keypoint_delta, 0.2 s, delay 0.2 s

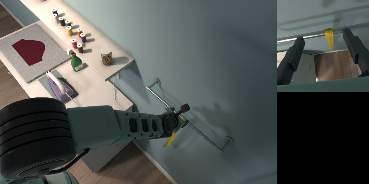R 207 732 357, 52 68 51, 70 1 -72, 67. Camera 2039, 4 84 54, 100 -4 0

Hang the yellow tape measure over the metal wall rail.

R479464479477518495495518476
